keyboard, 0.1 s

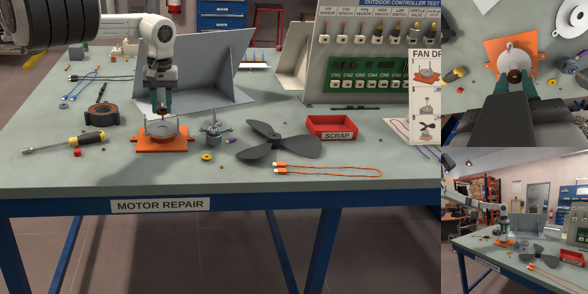R -153 490 1046, 0 100 0, 100 0 9, 31. Base. Camera 1479, 2 51 86, 100 -4 0

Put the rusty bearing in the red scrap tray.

> r21 x31
